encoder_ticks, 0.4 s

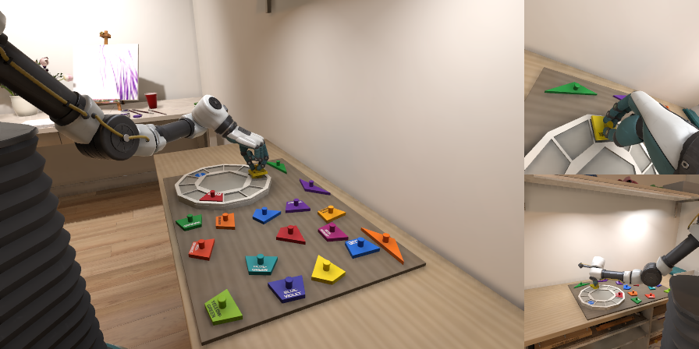R joints 36 5 54 -38 -72 78, 590 -392 59, 9 -11 -99, 29 -95 13, 5, tips 15 36 125, 24 56 126, 6 55 126, -10 40 64, -21 39 58. Torso joints 357. Base. Camera -221 -748 407, 85 35 -39, 37 -93 -3
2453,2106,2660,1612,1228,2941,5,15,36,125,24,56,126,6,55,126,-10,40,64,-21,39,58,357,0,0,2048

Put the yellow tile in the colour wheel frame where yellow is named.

2451,2104,2646,1606,1233,2960,0,15,39,124,23,54,125,6,54,125,-10,40,64,-21,39,58,357,0,0,2048
